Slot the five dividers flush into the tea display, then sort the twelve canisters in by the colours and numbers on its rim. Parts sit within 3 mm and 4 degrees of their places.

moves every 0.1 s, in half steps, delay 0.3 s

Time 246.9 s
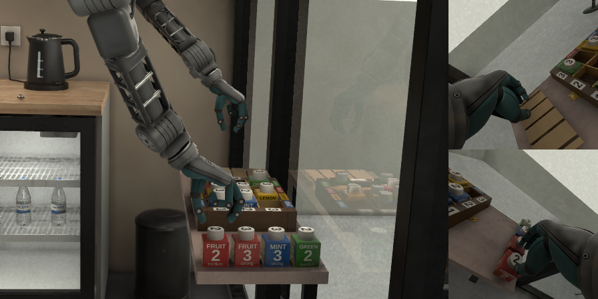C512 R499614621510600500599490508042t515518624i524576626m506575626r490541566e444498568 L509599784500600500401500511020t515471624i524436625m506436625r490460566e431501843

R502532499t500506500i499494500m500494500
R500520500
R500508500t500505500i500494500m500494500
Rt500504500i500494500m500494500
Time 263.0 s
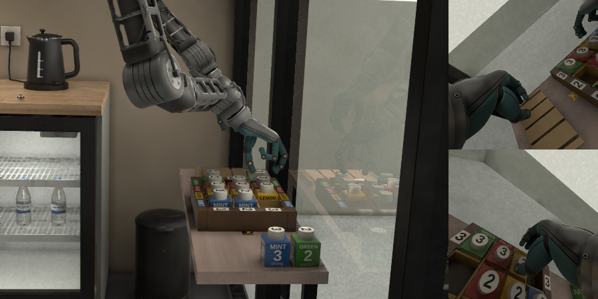C512 R530611707509600500600491504042t515518624i524575625m506576625r490540566e464545625 L509599784500600500401500511020t515471624i524436625m506436625r490460566e431501843

R503500393e484456418
R501500392498498501500e485452423
R502500394e485448425
R502500394500498500500e484444431
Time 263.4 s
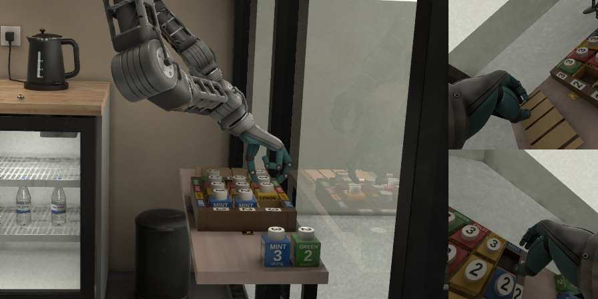C512 R530610684509600500599491505043t515518624i524576625m506576625r490540566e460537605 L509599784500600500401500511020t515471624i524436625m506436625r490460566e431501843

R500502395e485440437
R501500392500498500500
R501500392
R502502394500498500500
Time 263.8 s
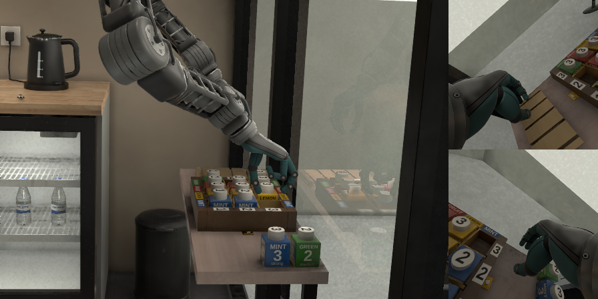C512 R530610660509600499599491506043t515518624i524576626m506576625r490540566e457526588 L509599784500600500401500511020t515471624i524436625m506436625r490460566e431501843

R500506402
R501508414
R500518444
R501524473
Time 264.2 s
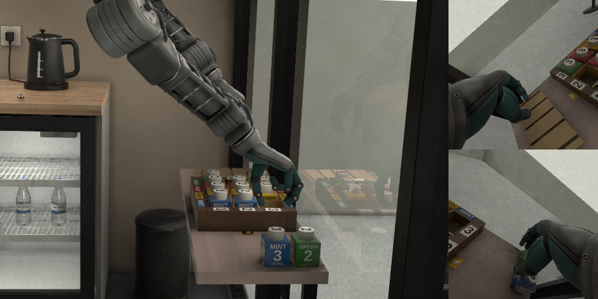C512 R530610636509600500599491508043t515518624i524576625m506576625r490540566e454513577 L509599784500600500401500511020t515471624i524436625m506436625r490460566e431501843

R500518493
R500506497499498498500
hold
hold
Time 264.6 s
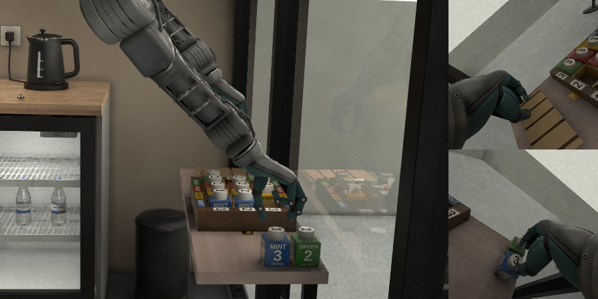C512 R530613624508600500599492508043t515518624i524576625m506576625r490540566e452509574 L509599784500600500401500511020t515471624i524436625m506436625r490460566e431501843

hold
R501514502
R503528500498498501500
R501534502e506520513
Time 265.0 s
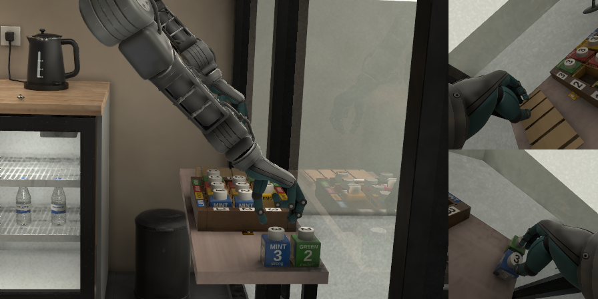C512 R530615623509600500599491509043t515518624i524576626m506576625r490540566e451509574 L509599784500600500401500511020t515471624i524436625m506436625r490460566e431501843

R502532499t500506500i500495500m500495500e505520514
R499522498e500514510
R497510500t500505500i500495500m500496500
R500502500t500505500i500495500m500496500
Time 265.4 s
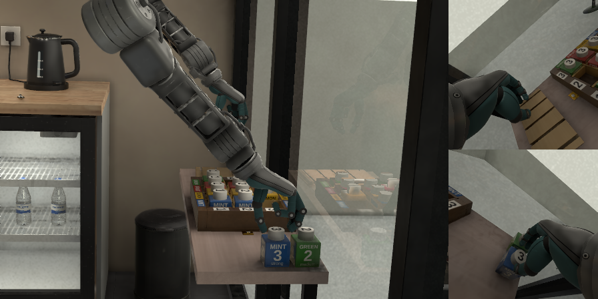C512 R531620623509600499599492510043t515518624i524576625m506576625r490540566e452512576 L509599784500600500401500511020t515471624i524436625m506436625r490460566e431501843

Rt500499500i500495500m500496500
Ri500499500m500495500
Rt501506499i500498499m500499500
Rt501510498i499497499m500499499r500500498
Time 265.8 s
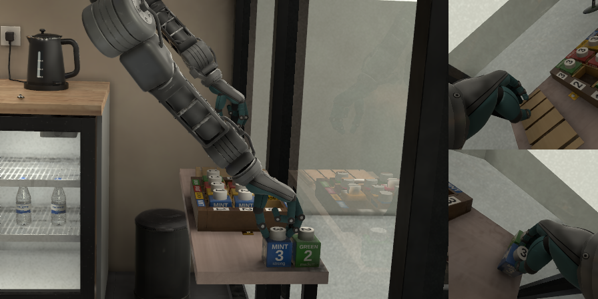C512 R531622623509600499599492510032t515523625i524570626m506570625r490540566e452514577 L509599784500600500401500511020t515471624i524436625m506436625r490460566e431501843

Rr500500497
R500498500r500500497
R500484500i500495499m500497499r500500497
R500462500t501508499
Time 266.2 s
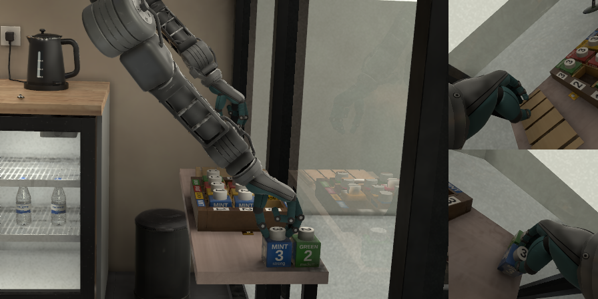C512 R531622623508600499599492510030t515524624i524569625m506569625r490540565e452514577 L509599784500600500401500511020t515471624i524436625m506436625r490460566e431501843

R502432499t501509499i500494499m500496499r500501497
R500412500t501511498m500495499
R500418507t501512497i499493498m500494498r500501497
R500438517t501513497i499492498r500501497
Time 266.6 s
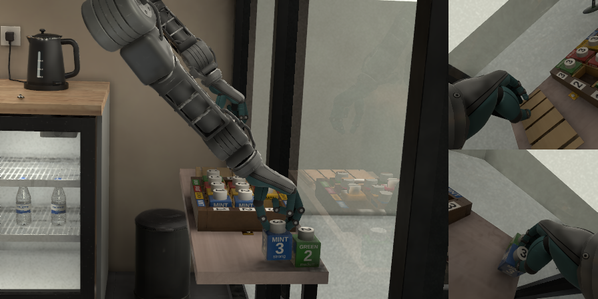C512 R530617623509600499599492510028t515525624i524568625m506569625r490540561e452511576 L509599784500600500401500511020t515471624i524436625m506436625r490460566e431501843

R503462549
R505482577500502500500r500501498
R504496600e518560533
R504498607e523568543
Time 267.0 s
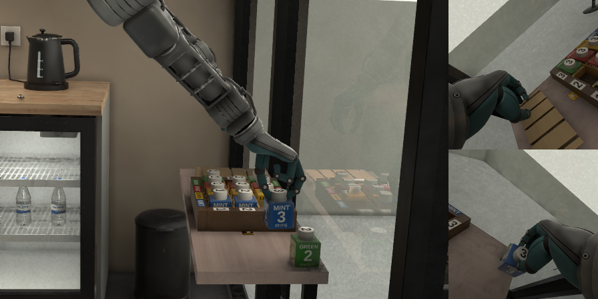C512 R531601626509600499599491510027t515525624i524568625m507568625r490542557e453500570 L509599784500600500401500511020t515471624i524436625m506436625r490460566e431501843

R504498607500502500500e523572550
R502500608
R502500608
R502500608498502501500
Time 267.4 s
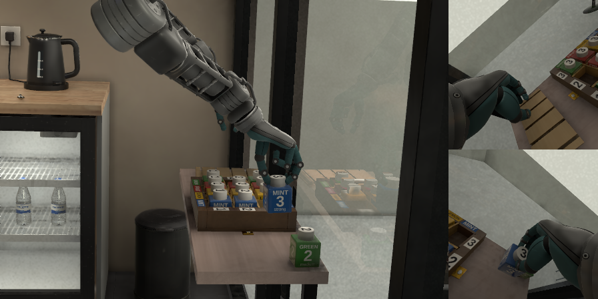C512 R532600647509600499599491509027t514525624i524567625m507568625r490543556e456511576 L509599784500600500401500511020t515471624i524436625m506436625r490460566e431501843

R504500607
R503502603e527552577
R502510584500502500500e522540567
R502520559e512530555
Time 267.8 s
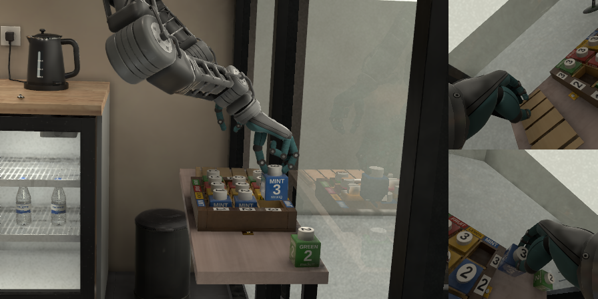C512 R532600668508600498599492507027t514525624i524567625m507568625r490543556e461527590 L509599784500600500401500511020t515471624i524436625m506436625r490460566e431501843

R500530532e504518534
R500534510
R500522500
hold
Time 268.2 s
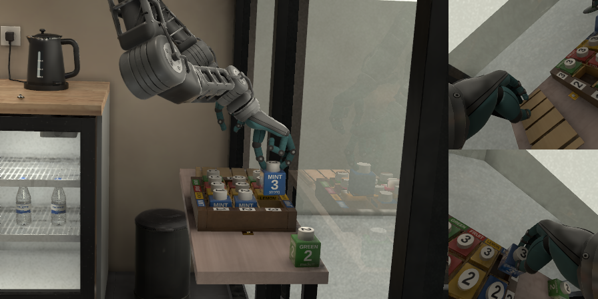C512 R533603688508600498600492506027t514525624i524567625m507568625r490543556e465537605 L509599784500600500401500511020t515471624i524436625m506436625r490460566e431501843

Rt502514497r500501500
hold
hold
hold
hold
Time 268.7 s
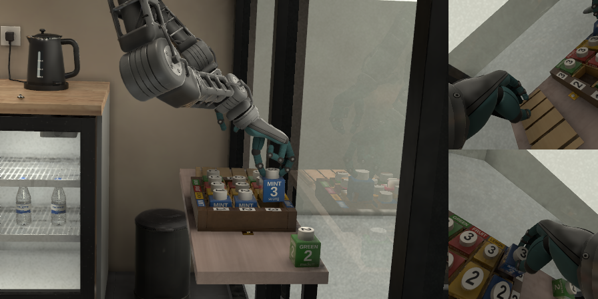C512 R533607688508600498600492506027t515526624i524568625m507568625r490543556e465538608 L509599784500600500401500511020t515471624i524436625m506436625r490460566e431501843

R500506500501504502500
R497514500501508504500
R497518500501508504500
R500518500
R502526499
R500532500
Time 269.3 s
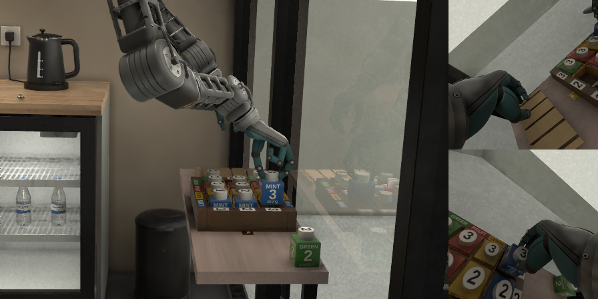C512 R532609688506600498600494502027t515526624i524568625m507568625r490543556e464539609 L509599784500600500401500511020t515471624i524436625m506436625r490460566e431501843

R498536501
R498536501
R500528500
R500518500t502510498i499494499m500496500
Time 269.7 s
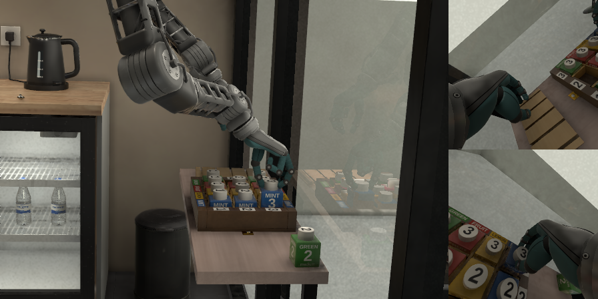C512 R532614688506600498600494501027t515526624i524568625m507568625r490543556e464540611 L509599784500600500401500511020t515471624i524436625m506436625r490460566e431501843

Rt501504500i499498500m500499500
R500500500t500499500i500501500m500501500
Rt500497500i500503500m500503500
Rt500496500i500504500m500504500
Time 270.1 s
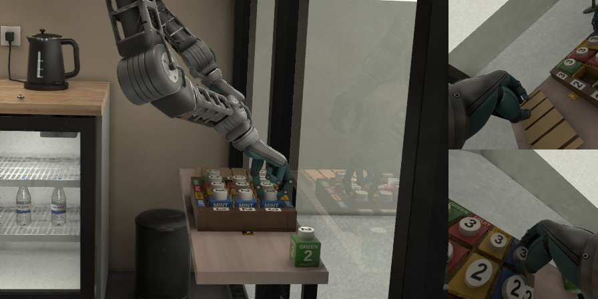C512 R532620688506600498600494502028t515525625i524568625m507569625r490543556e463541613 L509599784500600500401500511020t515471624i524436625m506436625r490460566e431501843

hold
Rm500501500r500498503
R500496500r500499505
R500482500r500499505
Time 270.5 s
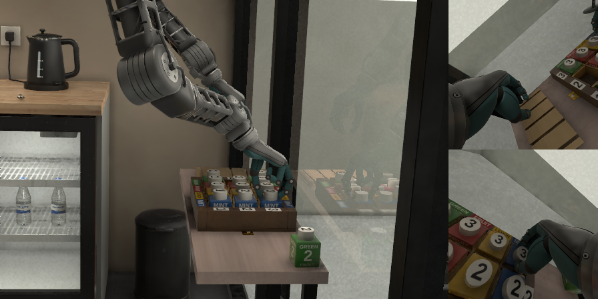C512 R532620688506600498600494502035t515522625i524572626m507572625r490543556e463541613 L509599784500600500401500511020t515471624i524436625m506436625r490460566e431501843

R500468500r500499505e507492485
R501456494r500499504e508488477
R505454482t500497500i499503500m500503500r500499504e504484471
R511468453500498500500e498474455
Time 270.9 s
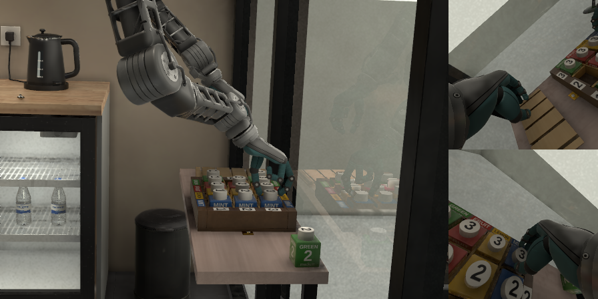C512 R532618688506600498600494501037t515521625i524572626m507573625r490542561e463541613 L509599784500600500401500511020t515471624i524436625m506436625r490460566e431501843

R518484424502496499500e497464439
R520494406502496499500e494458431
R521498400500496497500e492454432
R522500399
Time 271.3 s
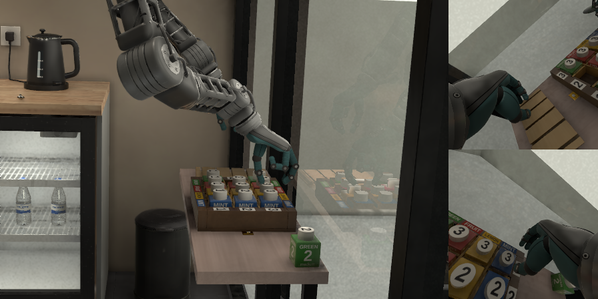C512 R534610681506600498600494502042t515518625i523575626m507575625r490541566e464537606 L509599784500600500401500511020t515471624i524436625m506436625r490460566e431501843

R522500399500496500500
R522500399500496500500
R522500399500496497500
R522502399500496497500
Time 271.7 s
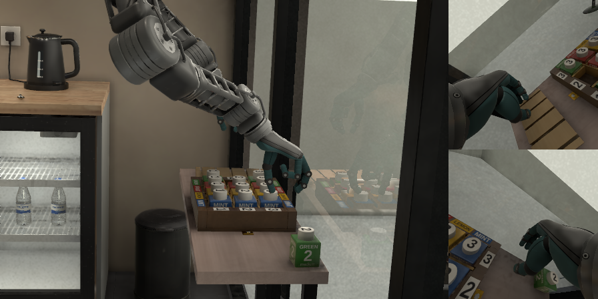C512 R539609659507600499600493505043t515518625i523575626m507576625r490541566e462527591 L509599784500600500401500511020t515471624i524436625m506436625r490460566e431501843

R522502402e499452464
R520508413500498500500
R516516433500496500500
R508526463
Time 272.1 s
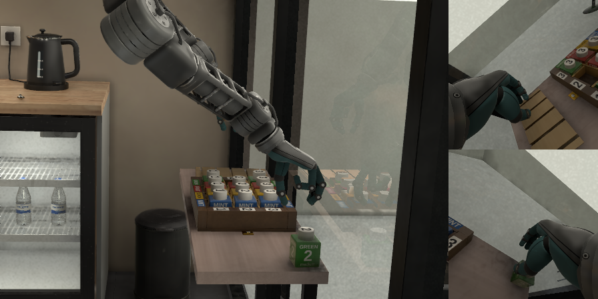C512 R543609637508600499599492508043t515518625i523575626m507576625r490541566e460517581 L509599784500600500401500511020t515471624i524436625m506436625r490460566e431501843

R502528486
R499518498
R500506500
hold
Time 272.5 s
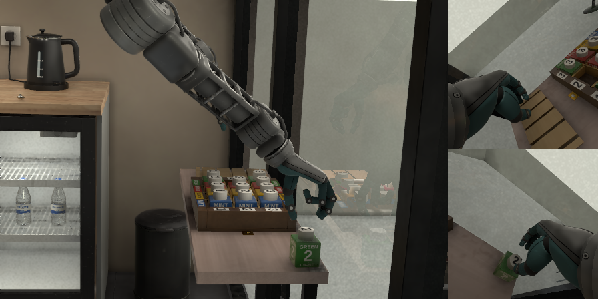C512 R546613624508600500599492510043t515518625i523575626m507576625r490541566e460512578 L509599784500600500401500511020t515471624i524436625m506436625r490460566e431501843

hold
hold
R502514499500500497500
R503530498
R502536499
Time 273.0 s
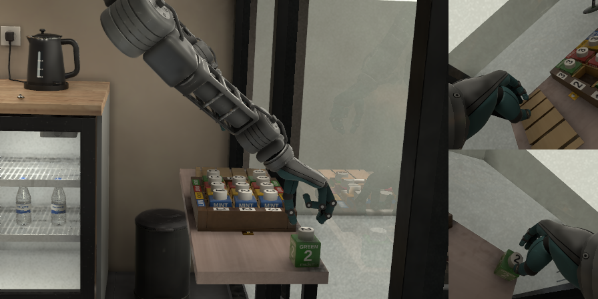C512 R546615624508600499599492510043t515518625i523575626m507576625r490541566e460514579 L509599784500600500401500511020t515471624i524436625m506436625r490460566e431501843

R502532499t500507500i500494500m500495500
R502522499
Rt500507500i500494500m500495500
Rt501506500i500494500m500495500
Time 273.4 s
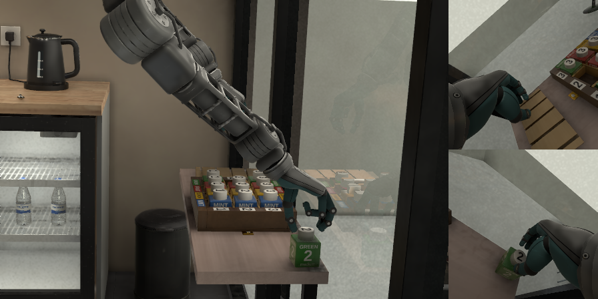C512 R547620624509600500599491510043t515518625i523575626m507576625r490541566e460517581 L509599784500600500401500511020t515471624i524436625m506436625r490460566e431501843

R497504500t501506500i500499500m500495500
Rt501503499i500497499m500499499
Rt501507498i500495499m499497499r500500499
Rt501512497i499492498m499495498r500500497
